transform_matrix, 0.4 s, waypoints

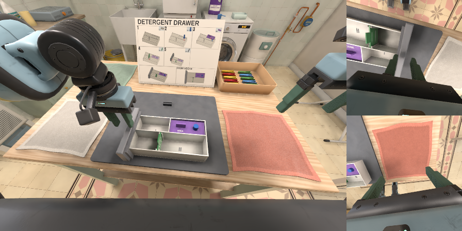R 403 -333 192, 0 1 -100, 0 -100 -1, 110. L 407 153 116, -1 -3 -100, 10 100 -3, 34. Base. Head 0 52. Camera 206 0 406, 62 0 -78, 0 -100 0
right matrix: 1.000 0.001 0.003 0.403 0.001 -1.000 0.006 -0.333 0.003 -0.006 -1.000 0.192; gripper: 0.110
left matrix: -0.995 0.095 -0.009 0.407 0.095 0.995 -0.026 0.153 0.006 -0.026 -1.000 0.116; gripper: 0.034
base: 0.000 0.000 0.000
head: 0.004 0.901

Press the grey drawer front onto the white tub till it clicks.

right matrix: 1.000 0.000 0.000 0.403 0.000 -1.000 0.001 -0.333 0.000 -0.001 -1.000 0.192
left matrix: -0.995 0.095 -0.011 0.394 0.095 0.995 -0.020 0.199 0.009 -0.020 -1.000 0.183; gripper: 0.092
